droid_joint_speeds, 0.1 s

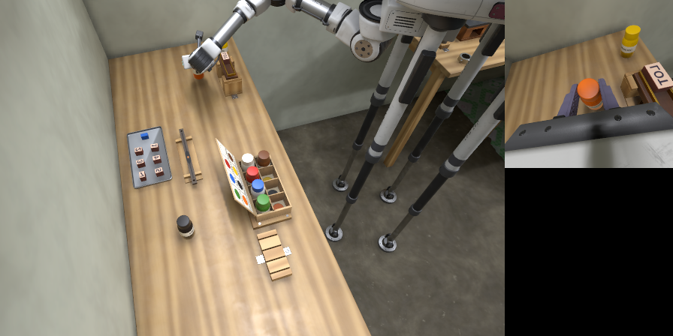R joints 23 103 -112 90 -121 100 126, 861 19 916, 42 -69 -59, -86 -51 -1, 36. Torso joints 619. Base. Camera 356 1015 1755, 15 -55 -82, -96 -26 0

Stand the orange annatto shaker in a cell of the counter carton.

[0.00, 0.17, 0.17, 0.67, 0.01, 0.09, 0.12, 1.00, 0.000, 0.000, 0.000, 0.00]
